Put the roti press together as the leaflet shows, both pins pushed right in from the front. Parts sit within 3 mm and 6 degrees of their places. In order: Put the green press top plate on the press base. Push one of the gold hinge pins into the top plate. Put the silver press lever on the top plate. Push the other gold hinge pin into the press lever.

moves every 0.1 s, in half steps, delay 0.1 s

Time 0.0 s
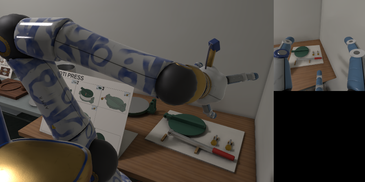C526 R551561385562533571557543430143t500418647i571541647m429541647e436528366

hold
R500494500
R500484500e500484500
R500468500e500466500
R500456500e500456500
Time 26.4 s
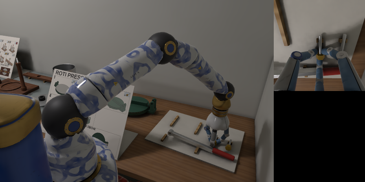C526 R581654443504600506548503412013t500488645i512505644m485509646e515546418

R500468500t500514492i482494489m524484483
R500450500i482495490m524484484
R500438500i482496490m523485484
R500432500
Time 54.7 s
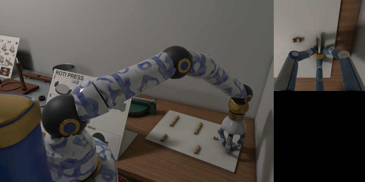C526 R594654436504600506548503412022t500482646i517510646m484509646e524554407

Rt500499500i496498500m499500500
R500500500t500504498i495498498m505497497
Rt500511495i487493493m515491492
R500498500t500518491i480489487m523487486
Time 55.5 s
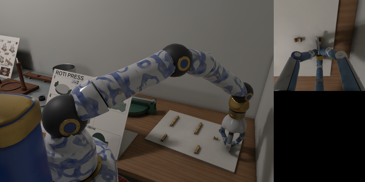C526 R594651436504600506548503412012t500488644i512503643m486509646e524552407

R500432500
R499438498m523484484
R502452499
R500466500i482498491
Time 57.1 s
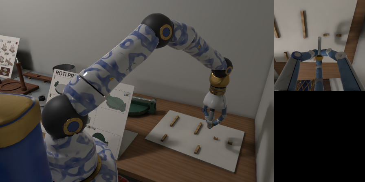C526 R573633448503600503550502413012t500488644i510506644m484508646e509532413

R412500556497498502500
R411500554497498502500
R411498554497496502500t499511494i484500492
R413498553495496503500t499511494m526484481
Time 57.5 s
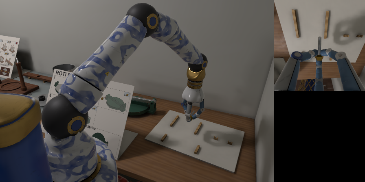C526 R554633460502600501551500414012t500488644i510506644m484508646e498526419

R414498554t499511494
R414500554497498502500t499510495i484501493
R411498554497498502500t498510495
R414500552497498502500t498510495i485501493m527484481
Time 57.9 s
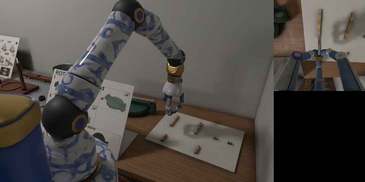C526 R532633474500600498553499415012t500488644i510506644m484508646e486524427

R417502552498498504500t498510495
R424508552498498504500t498510494
R444524546498498501500t498510494i485502493m527484480
R466540538498498501500t498510495e498532528
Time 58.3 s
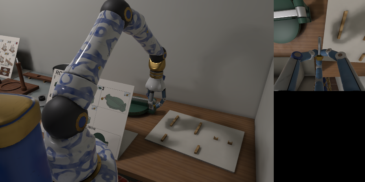C526 R516634483498600496554498416012t500488644i510506644m484508646e480525431

R487540526t498509495i485502494
R500532514t498509495
R500518507t498509495
Rt498509496
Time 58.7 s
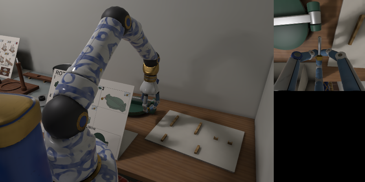C526 R512642490498600495555497416012t500488644i510506644m484508646e480532437

Rt498509496
Rt498509496
Rt498509495
R502498503499490498500t498509495
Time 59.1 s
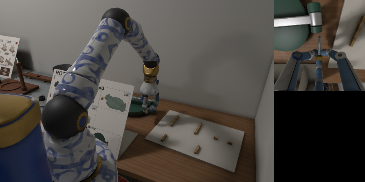C526 R512642490498600496555498416012t500488645i510506644m484508646e480532437

R503496508498482497500t498509495m528484479
R501496509497486499500t498509495
R503498508t498509495
R505500507t498509495i485502494
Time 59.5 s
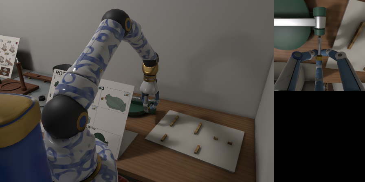C526 R513642492499600494562496422012t500488644i510506644m484508646e480533438

R504500509t498509495
R504498509t498509495
R504498509t498509496
R505498511t498509496
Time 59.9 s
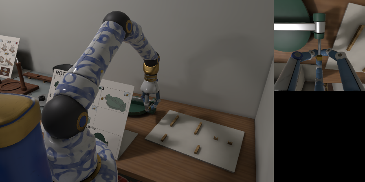C526 R514642494499600494562496422012t500488644i510506644m484509646e480535439

R505500511t498509495
R504500509t498509495
R504500509502500499500t498509495
R505500511t498509495
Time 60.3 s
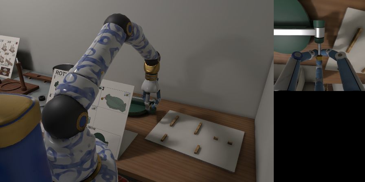C526 R514642496499600494562496422012t500488645i510506644m484509646e481536439

R505498511t498509495
R504500509t498509495
R504500509t498509495
R505498511t498509495
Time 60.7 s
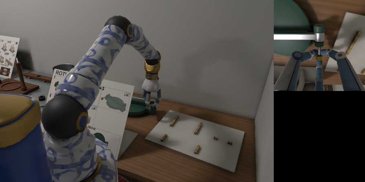C526 R515642498499600494562496422012t500489644i510506644m484509646e481538440

R505498511t498509495
R504500509t498509495
R506500508t498509495
Rt498509495
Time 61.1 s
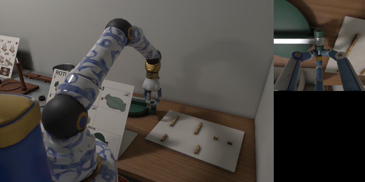C526 R516642500499600494562496422012t500488644i510506644m484509646e482541442

R501498502t498509495
R501498502t498509496
Rt498509495
Rt498507496i489499495m523486484
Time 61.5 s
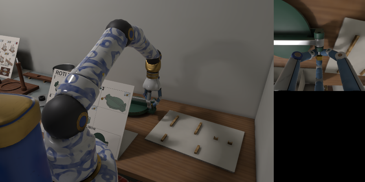C526 R516642501499600494562496422012t500488645i510506644m484509646e482541442

Rt499503498i495501498m510494495
Rt500499500i500501500m500501500
Ri501501500m499501500
Rt500499500i502502500m499501500
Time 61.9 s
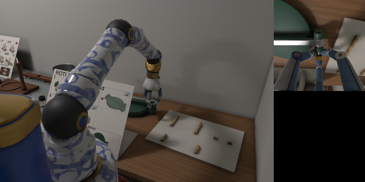C526 R516642501499600494562496422015t500487645i511506645m482509647e482541442

Rt500498500i502502500m499501499
Rt500497500i502502500
hold
hold
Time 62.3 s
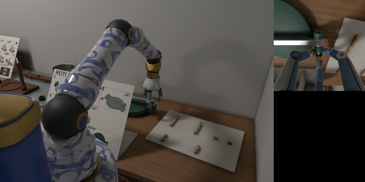C526 R516642501499600494562496422020t500484645i514508644m481511646e482541442

hold
R499500498
hold
R499500496
R498498494511500495500t500501500m501499500
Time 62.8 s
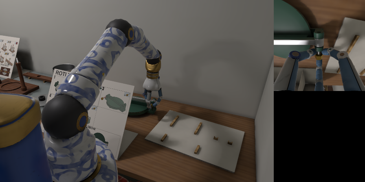C526 R516642501499600495562496422021t500483645i514508645m481511646e482541442

R497496495523500491500
R494492492529500490500
R496492491531500488500
R497494492531500488500
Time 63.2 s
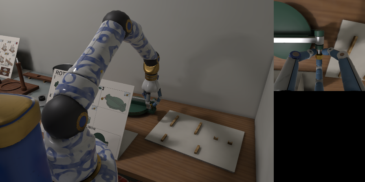C526 R516641500506599512562505422020t500484645i514508645m482510646e479529435

R497494492531500488500
R495494493531500488500
R495494493531500488500
R497494492531500488500t500498500i501501500
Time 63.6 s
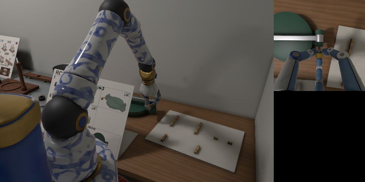C526 R516640499514594531563516424019t500484645i514508645m482510646e479523430

R498494494529500490500t500496501i503502501m500501500
R501496504520500494500t500496501
R506498515t500497501i503501501
R508500522t500498501i502501502
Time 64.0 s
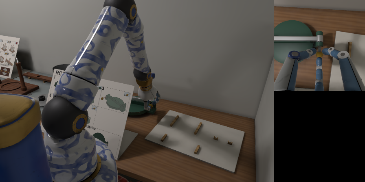C526 R516639499521585549564526428024t500481646i516510645m482511646e484520424

R508500519i501501501
R507500514
R504500509
hold
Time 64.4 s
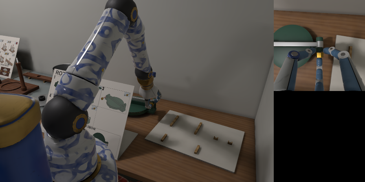C526 R517639503520585549564526428026t500479647i518511646m482511646e485522426

hold
R498498497m501499500
R497494492
R495482489
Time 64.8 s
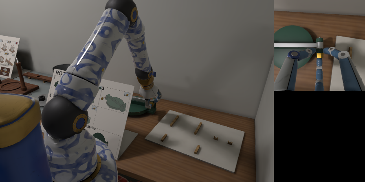C526 R517638503520585549564526428026t500479647i518511646m482511646e484522426

R495472489t500497500i503501500m497501500
R495468489503500498500t500491500i508504500m492504500
R498462489505500497500t500486500i512507500m488507500
R495446486509500496500t500486500i513507500m488508500
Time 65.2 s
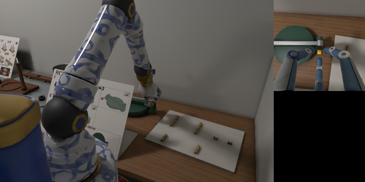C526 R516633501521584550564527428032t500476647i520512646m479511646e483518422

R493432486513500494500i509505500
R493424483513500494500t500496500
R493420483513500494500m498501500
R493424483513500494500
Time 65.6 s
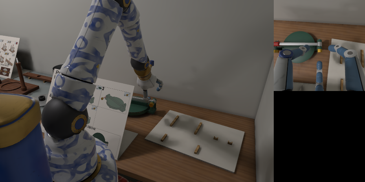C526 R515617497525578558566530431060t500462647i533519646m468519646e478507409

R494432485513500494500
R496448491509500496500
R498464494505500497500
R498482497503500498500
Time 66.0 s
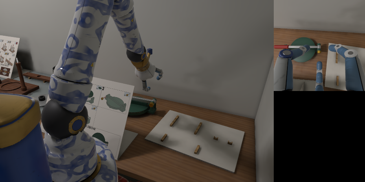C526 R514604494528572564567533433060t500462647i533519646m467519646e474502401

hold
hold
hold
hold
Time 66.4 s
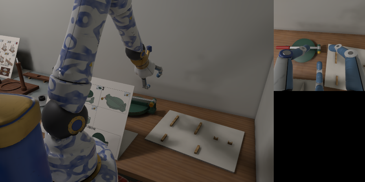C526 R513602494529571565567533434060t500462647i533519646m467519646e473502399

hold
hold
hold
hold
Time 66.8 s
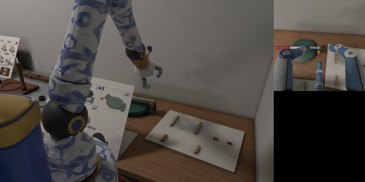C526 R513602494529571565567533434060t500462647i533519646m467519646e473502399

hold
hold
hold
hold
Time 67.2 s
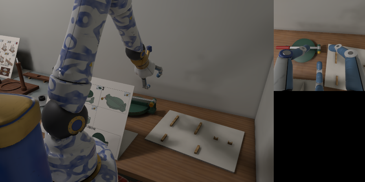C526 R513602494529571565567533434060t500462647i533519646m467519646e473502399

done
